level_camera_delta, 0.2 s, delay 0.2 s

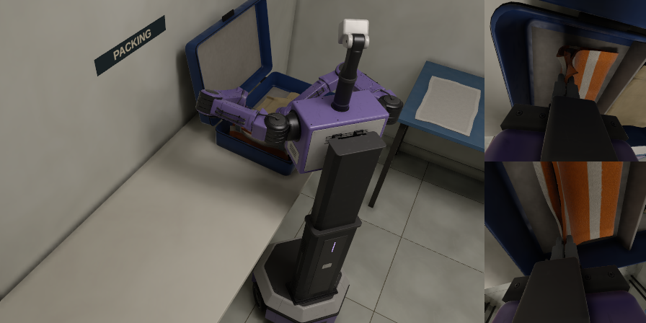R 271 1447 1574, 6 99 10, 51 -12 85, 7. L 61 1447 1699, 6 99 10, 51 -11 85, 6. Base. Camera 1535, 4 70 71, 100 -5 0

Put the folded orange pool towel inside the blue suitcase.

R493516488497499502499 L493516488497499502499
